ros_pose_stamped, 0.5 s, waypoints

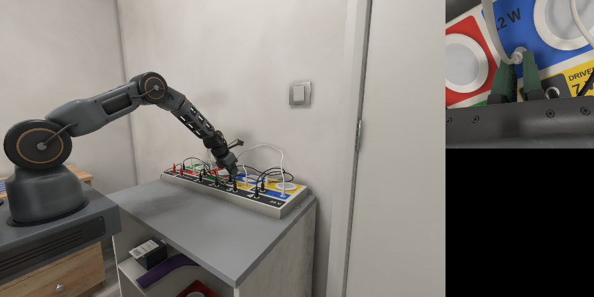R 717 -54 857, 52 -13 -84, -25 -97 0, 11. Base. Camera -15 -639 1140, 74 65 -18, 66 -75 -3
pose: {position: {x: 0.7174, y: -0.0544, z: 0.8572}, orientation: {x: 0.952, y: -0.121, z: 0.279, w: 0.034}}
gripper: {position: 0.0114}
base: {forward: 0.0000, left: 0.0000, turn_left: 0.000}

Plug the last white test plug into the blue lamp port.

pose: {position: {x: 0.7175, y: -0.0546, z: 0.8339}, orientation: {x: 0.953, y: -0.123, z: 0.274, w: 0.032}}
gripper: {position: 0.0000}
base: {forward: 0.0000, left: 0.0000, turn_left: 0.001}
